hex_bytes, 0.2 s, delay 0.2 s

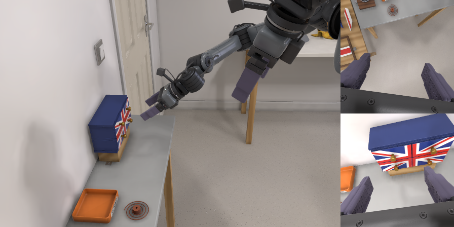R -115 599 1016, -81 58 8, 10 0 99, 94. L 145 274 554, -28 93 25, 54 -7 84, 94. Base. Camera 819, -3 52 85, 100 5 0

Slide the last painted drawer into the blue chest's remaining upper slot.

81480E7C4800800800000800800800800800800000800800800
